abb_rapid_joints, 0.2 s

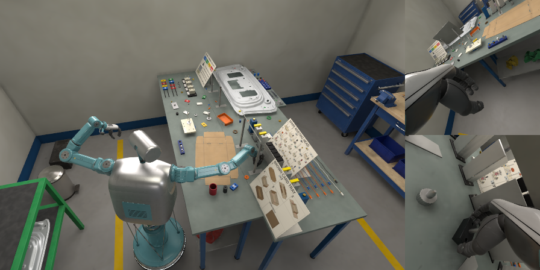R joints 62 63 -21 36 35 -58 3, 473 -798 25, -19 -21 -96, 73 -68 0, 59, tips 15 10 125, 24 83 125, 6 83 125. L joints 117 86 -72 119 109 -81 0, 413 335 247, 0 0 -100, -78 62 0, 26, tips 15 -26 124, 24 -68 125, 6 -67 125. Torso joints 233. Base. Camera -769 -482 1466, 72 9 -69, 12 -99 0
T_ROB_R: MoveAbsJ [62.5,62.9,-21.1,36.0,35.1,-58.5,3.2], vmax, fine, tool0;
T_ROB_R: g_MoveTo 58.7;
T_ROB_R: Set_thumb [15.2,9.5,124.7];
T_ROB_R: Set_index [23.8,83.3,125.5];
T_ROB_R: Set_middle [6.2,83.3,125.2];
T_ROB_L: MoveAbsJ [116.5,85.9,-72.1,119.0,109.0,-81.1,-0.4], vmax, fine, tool0;
T_ROB_L: g_MoveTo 26.0;
T_ROB_L: Set_thumb [15.2,-26.3,124.5];
T_ROB_L: Set_index [23.7,-67.6,125.2];
T_ROB_L: Set_middle [5.9,-66.9,125.4];
Set_torso [233.2];
Set_base [0.0,0.0,0.0];

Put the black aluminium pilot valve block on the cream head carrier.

T_ROB_R: MoveAbsJ [62.2,62.7,-21.0,35.8,35.1,-58.1,3.2], vmax, fine, tool0;
T_ROB_R: g_MoveTo 49.9;
T_ROB_R: Set_thumb [15.2,11.5,124.7];
T_ROB_R: Set_index [23.8,78.8,125.4];
T_ROB_R: Set_middle [6.2,79.3,125.2];
T_ROB_L: g_MoveTo 26.4;
T_ROB_L: Set_thumb [15.3,-25.9,124.6];
T_ROB_L: Set_index [23.8,-67.1,125.3];
T_ROB_L: Set_middle [5.9,-67.1,125.4];
Set_base [0.0,0.2,0.0];
